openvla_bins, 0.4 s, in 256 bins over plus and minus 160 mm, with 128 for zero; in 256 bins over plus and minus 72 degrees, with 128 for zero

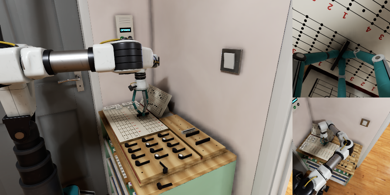R -21 91 985, 5 95 31, -39 -27 88, 2, tips 0 -10 199, 5 4 199, -4 4 198. Base. Camera 1249, -5 -94 -34

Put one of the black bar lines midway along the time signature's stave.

129 134 130 128 128 128 23 128 129 127 129 128 128 127 128 128 128 128 128
